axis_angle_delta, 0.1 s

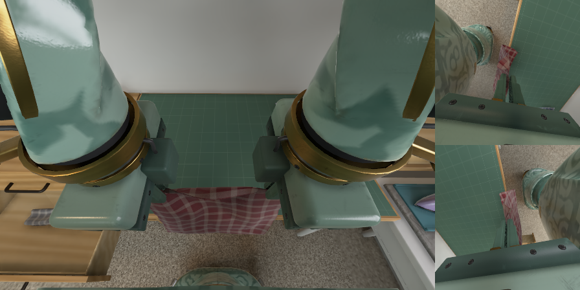R 271 -80 1061, 13 1 -99, -99 0 -13, 2. L 270 85 1060, 12 0 -99, 99 0 12, 8. Base. Head 0 52. Camera 178 0 1281, 62 0 -78, 0 -100 0

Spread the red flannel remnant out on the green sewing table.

right position: 2.9 0.0 -2.1; rotation: -0.02 -1.00 -0.02 1.3; gripper: 0.2
left position: 2.8 0.0 -2.1; rotation: 0.03 -1.00 0.01 1.0; gripper: 0.8
base: 0.0 0.0 0.0
head: 0.0 0.1
